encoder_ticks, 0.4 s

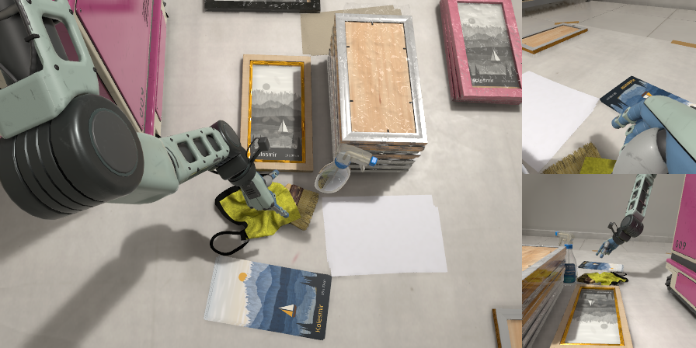R joints 72 107 24 97 -12 -56 17, 675 -372 135, 57 23 -79, 20 -97 -14, 61, tips 13 -11 103, 13 89 104, 5 37 62, -8 34 55, -18 33 50. Camera 591 -649 1080, 4 33 -94, 100 -3 3
2865,3263,2322,3152,1909,1405,2247,61,13,-11,103,13,89,104,5,37,62,-8,34,55,-18,33,50

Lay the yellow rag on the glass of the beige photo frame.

2831,3287,2329,3158,2120,1283,2194,61,13,-11,103,13,89,104,5,37,61,-9,34,55,-17,33,50
